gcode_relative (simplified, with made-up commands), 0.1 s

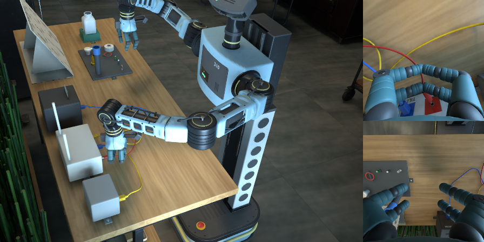R 336 -370 1040, 0 0 -100, 0 100 0, 54, tips 19 -35 118, 19 35 118, -19 35 118, -19 -36 118. L 539 109 868, -10 0 -99, 43 90 -4, 0, tips 19 3 108, 19 -6 110, -19 -7 107, -19 5 107. Base. Camera 815 1055 1863, -37 -68 -64, -90 43 7

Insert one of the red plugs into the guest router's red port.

T1 G91 G1 X0.0 Y0.0 Z0.0 A0.0 B0.0 C0.0 S54.1
T2 G91 G1 X1.7 Y0.1 Z0.2
